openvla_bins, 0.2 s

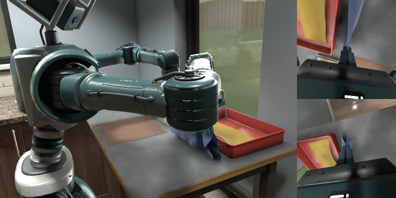R 187 96 731, 19 93 32, -89 30 -33, 2. L 111 56 893, 20 92 33, -89 31 -33, 2. Base. Camera 406, -6 -96 -27

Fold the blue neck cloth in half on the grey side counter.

120 138 127 128 128 128 0 120 138 127 128 128 128 0 128 128 128
